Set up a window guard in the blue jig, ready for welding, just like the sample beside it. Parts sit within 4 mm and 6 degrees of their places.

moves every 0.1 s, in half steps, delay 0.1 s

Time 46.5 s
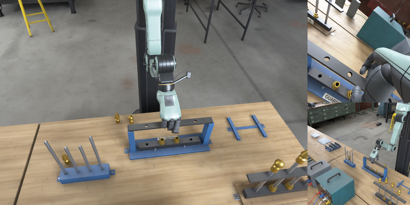C546 R521678391501600509512509401021t523528628i522585630m508553589r487549580e504666485

R481456493
R469458489
R469466489
R477478492
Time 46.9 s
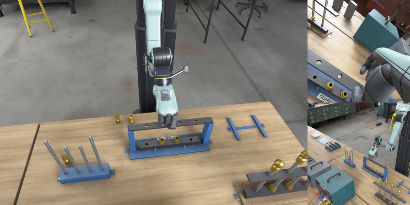C546 R516669389501600508512508401021t523528628i522585630m508553589r487549580e503664480

R489488495
hold
hold
hold
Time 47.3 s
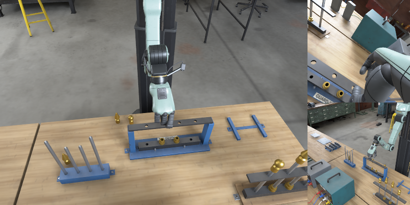C546 R514666388501600509512508401021t523528628i522585630m508553589r487549580e502663477

Rt500497505i500504507m500500505
Rt500487515i501517517m499501524
Rt500474520i505531519m498526549
Rt499467514i507533511m500564553
Rt499472505i506518503m501563535
